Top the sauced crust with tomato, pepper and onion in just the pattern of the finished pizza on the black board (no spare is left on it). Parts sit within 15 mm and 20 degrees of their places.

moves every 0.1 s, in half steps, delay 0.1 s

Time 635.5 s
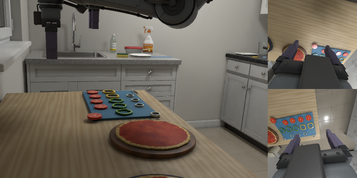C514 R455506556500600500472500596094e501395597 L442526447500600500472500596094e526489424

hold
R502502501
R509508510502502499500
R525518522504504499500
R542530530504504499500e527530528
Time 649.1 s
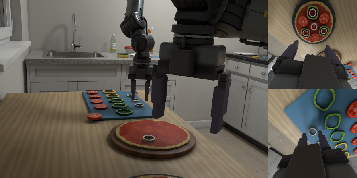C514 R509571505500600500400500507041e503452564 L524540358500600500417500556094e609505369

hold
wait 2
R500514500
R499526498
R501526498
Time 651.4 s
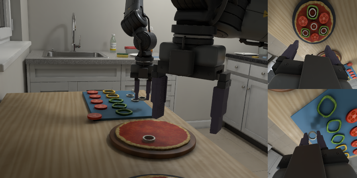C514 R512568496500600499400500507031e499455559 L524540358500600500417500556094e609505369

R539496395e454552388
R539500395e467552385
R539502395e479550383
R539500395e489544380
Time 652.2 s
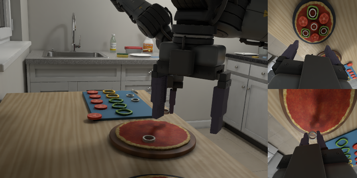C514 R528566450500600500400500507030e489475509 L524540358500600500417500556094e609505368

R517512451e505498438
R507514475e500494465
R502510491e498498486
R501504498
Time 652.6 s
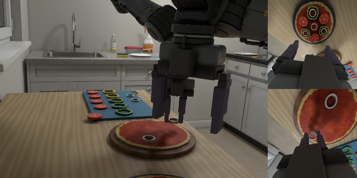C514 R532569438500600501400500507030e491476494 L524540358500600500417500556094e609505369

R502502499
hold
hold
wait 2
R499512498
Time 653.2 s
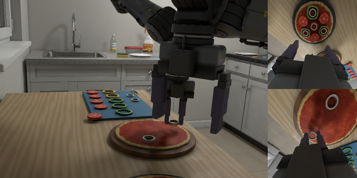C514 R533570438500600500400500507030e491476494 L524540358500600500417500556094e609506368

R499524496
R499522498
R499516498498498501510
R498508501498498501507
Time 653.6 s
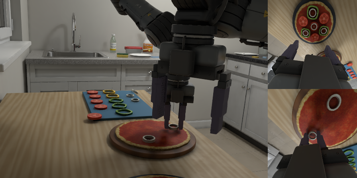C514 R533573437500600500400500507030e492478494 L524540358500600500417500556094e609506368

hold
hold
hold
hold
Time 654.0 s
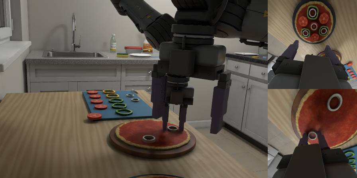C514 R532574437500600500400500506040e492478494 L524540358500600500417500556094e609506368

hold
hold
R500482500
R498466507
R488464537
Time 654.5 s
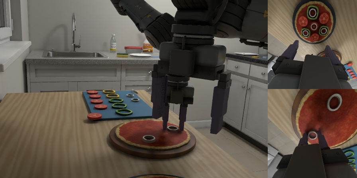C514 R532573437500600500400500506037e492477494 L524540358500600500417500556094e609506368

R478472569502502499504
R472482591e477470588
R468492599500500500500e482464603
R466498601e493464612
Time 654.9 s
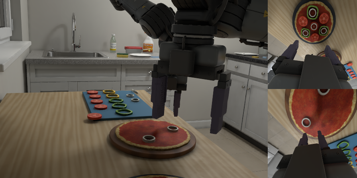C514 R528566451500600500400500507037e487472507 L524540358500600500417500556094e609505369

R468500601e502462616
R468502601e510458616
R467502603e522456614
R466500601e529452610
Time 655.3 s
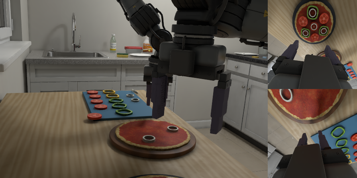C514 R521566473500600500400500506041e487464533 L524540358500600500417500556094e609505369

R468500601e538448604
R468500601
R466500601
R468502601
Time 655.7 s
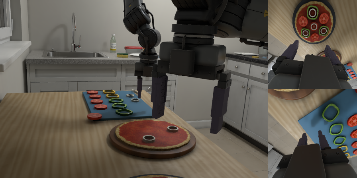C514 R514566496500600500400500506041e496452556 L524540358500600500417500556094e609505369

R470504598
R472510585
R477516567
R487520541
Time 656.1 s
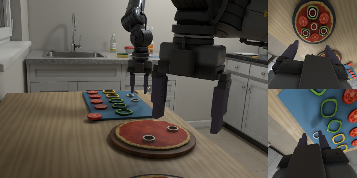C514 R507567517500600500400500506041e508443571 L524540358500600500417500556094e609505369

R495520518502502499500
R499512504
R500506500500500500500
hold
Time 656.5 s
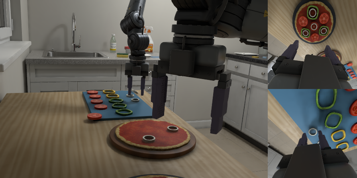C514 R505571523500600501400500507041e510443572 L524540358500600500417500556094e609505369

R500500500
hold
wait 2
R498514501
R498526501
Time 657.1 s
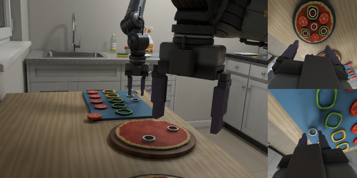C514 R505571523500600500400500507041e510444572 L524540358500600500417500556094e609505369

R499526498
R500522500500500500497
R498514501498500501496
R500508500
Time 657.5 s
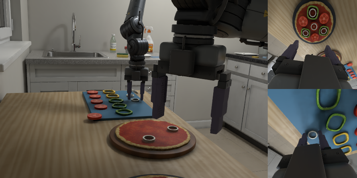C514 R505577523500600500400500507041e508447570 L524540358500600500417500556094e609505369

hold
hold
R500500500500500500497
hold
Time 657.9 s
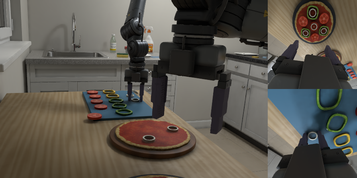C514 R505578523500600499400500507037e508447570 L524540358500600500417500556094e609505369

R500500500500500500497
hold
R500496500
R500482500
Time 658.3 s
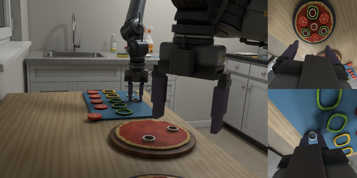C514 R505578523500600499400500507033e508447570 L524540358500600500417500556094e609505369

R500466494
R499454469502500499497
R501452437502500499496
R500468411500500500508
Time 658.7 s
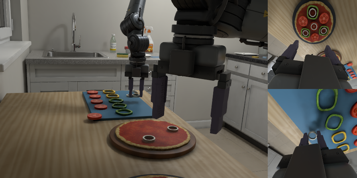C514 R505571520500600500400500507032e509445571 L524540358500600500417500556094e609505369

R502484398
R504494391500500500508
R502500389e439542409
R502500389e443540402
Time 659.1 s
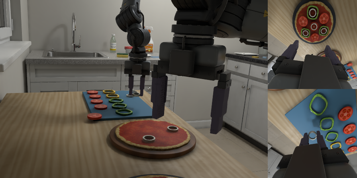C514 R505566499500600500400500507031e498451559 L524540358500600500417500556094e609505369

R502500389e453538399
R502500391e460536397
R502500391e468532395
R502500391500498500500e478528394
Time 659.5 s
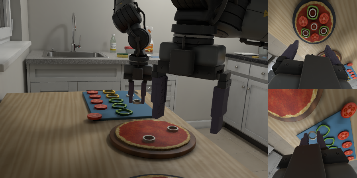C514 R506566474500600500400500507031e487460537 L524540358500600500417500556094e609505368

R503502393e487524396
R503506408e493520410
R502510427
R499512454
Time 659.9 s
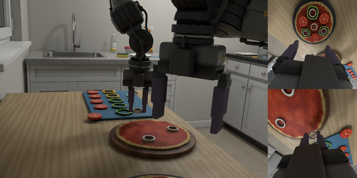C514 R506567451500600500400500506031e484465514 L524540358500600500417500556094e609505369

R500514477
R500510494
R502506499
hold
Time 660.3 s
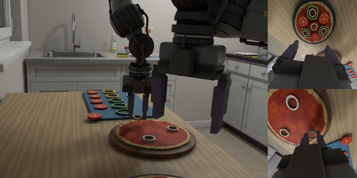C514 R506569444500600500400500506031e484468507 L524540358500600500417500556094e609505368

hold
hold
hold
R499512498
R499522496
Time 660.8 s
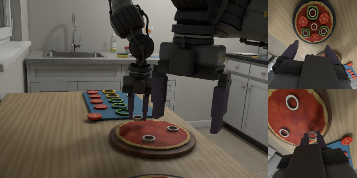C514 R506570444500600500400500506031e484468507 L524540358500600500417500556094e609505369

R499522498
R500514500500502500510
R500508500500500500507
hold
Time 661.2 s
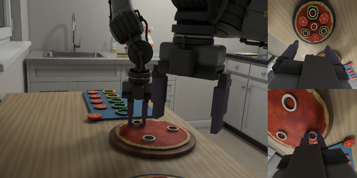C514 R506574444500600500400500507031e486470507 L524540358500600500417500556094e609505369

hold
hold
hold
hold
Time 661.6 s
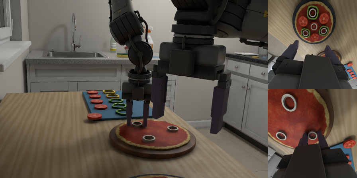C514 R506574444500600500400500506038e486470506 L524540358500600500417500556094e609505369

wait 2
R500484500
R499470504
R493468521500488500500
R488472539500476500526
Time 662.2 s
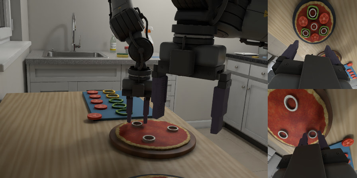C514 R506571444500600500400500506038e485469507 L524540358500600500417500556094e609505369

R484480552500470500500e485466544
R483488557500466500500
R483494557500462500500
R483498559500462500500
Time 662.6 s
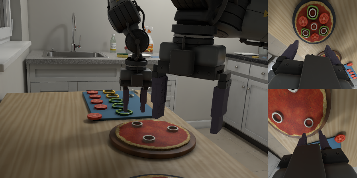C514 R503566455500600500401500484050e482462517 L524540358500600500417500556094e609505369

R482500559500464500500
R481500557500464500500
R483504559500464500500
R483506559500464500500e504472543
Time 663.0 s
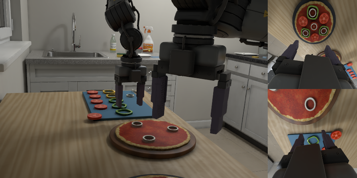C514 R499566468500600500410500457064e482457529 L524540358500600500417500556094e609505369

R482512555500466500500e507478538
R484516546500472500500e509488533
R492518531500484500500
R496516514
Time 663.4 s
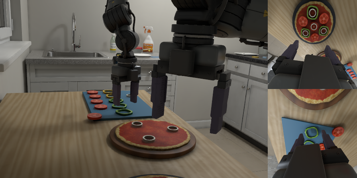C514 R495569480500600500424500436064e484452538 L524540358500600500417500556094e609505369

R499512502
hold
hold
hold
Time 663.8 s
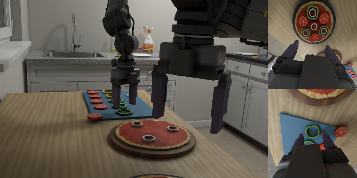C514 R495571482500600500425500434064e485453539 L524540358500600500417500556094e609505369

hold
R502514499
R502526499502498499500
R502528499
R500522500500500500497
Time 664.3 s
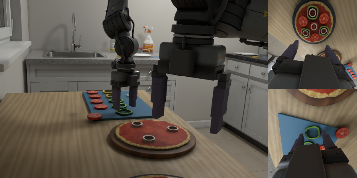C514 R495574481500600500425500433064e485455537 L524540358500600500417500556094e609505369

R501514502500500500496
R500508500
R500504500
hold
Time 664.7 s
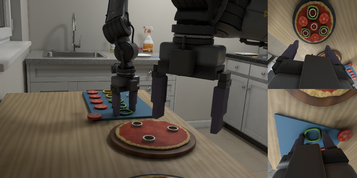C514 R495578481500600500426500433064e485457536 L524540358500600500417500556094e609505369

R501500502500500500497
hold
R500500500500500500497
hold
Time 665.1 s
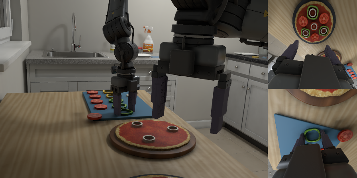C514 R495578482500600500426500433057e485457536 L524540358500600500417500556094e609505369

R500496500
R499480498
R505462495500500500497
R525452470500494500496
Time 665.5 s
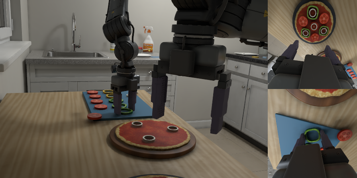C514 R495576481500600500426500433054e485456537 L524540358500600500417500556094e609505369

R547452445500488500508e480492460
R562468426500484500500e478508431
R569486420500482500508e484526413
R574496417500480500500e491536403
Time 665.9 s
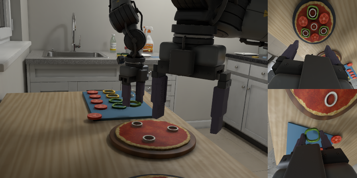C514 R504566471500600500431500428052e482455529 L524540358500600500417500556094e609505369

R574500417500480500500e500536396
R574502417500480500500
R570502418499482498500
R564506426500484500500
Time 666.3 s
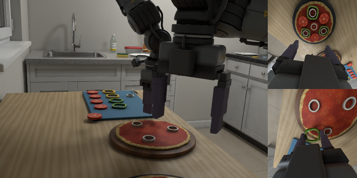C514 R520566452500600500443500418052e482463506 L524540358500600500417500556094e609505368

R551508440500486500500
R535512461500492500500
R517514481
R507510494
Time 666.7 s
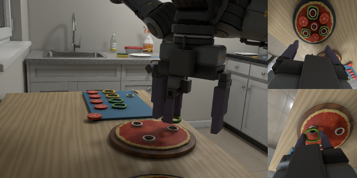C514 R532568439500600500451500413052e487469490 L524540358500600500417500556094e609505368

R502506499
hold
hold
hold
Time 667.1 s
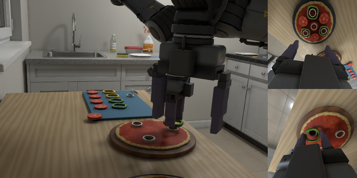C514 R533570438500600500451500413052e488470489 L524540358500600500417500556094e609505368

R500512500500498500500
R500524500
R500522500e503504497
R498516501500500500510
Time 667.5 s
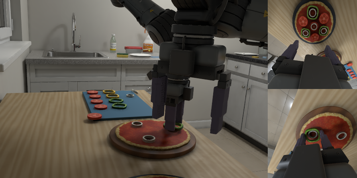C514 R533573438500600500452500412052e488471489 L524540358500600500417500556094e609505368

R498508499500500500508
hold
hold
hold
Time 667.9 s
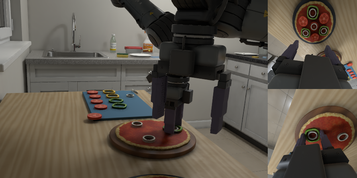C514 R532574438500600500452500412058e489472488 L524540358500600500417500556094e609505368

hold
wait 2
R501482502
R493464504
R463464517
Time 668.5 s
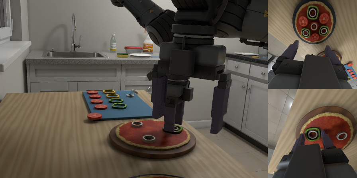C514 R532572438500600500452500412060e488471488 L524540358500600500417500556094e609505368

R432472532500500500497
R410482542
R403492546
R401498547e478458569
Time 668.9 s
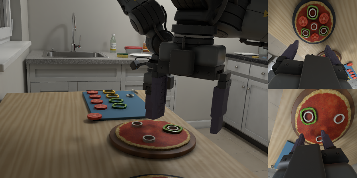C514 R517566445500600500452500412060e482463499 L524540358500600500417500556094e609505369

R399500547e483458563
R399500546e490464559
R399500547e493466554
R399502547
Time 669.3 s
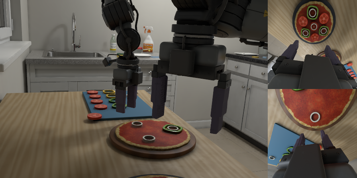C514 R494566456500600500452500412057e478455513 L524540358500600500417500556094e609505369

R403506546
R417510538
R436514531
R459518518
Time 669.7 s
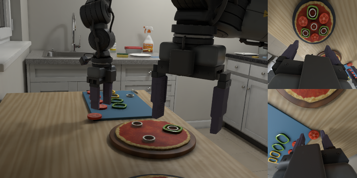C514 R474568465500600500452500412057e478450521 L524540358500600500417500556094e609505369

R481518507
R496514501
hold
R500502500
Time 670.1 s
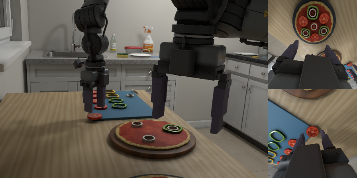C514 R470571467500600500452500412057e478451521 L524540358500600500417500556094e609505369

hold
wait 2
R500514500
R500526500
R502526499
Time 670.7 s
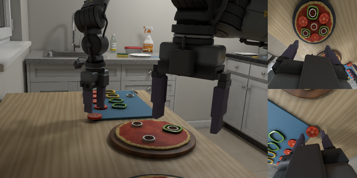C514 R470572467500600500452500412057e479452521 L524540358500600500417500556094e609505368

R500522500
R500516500
R500508500
hold
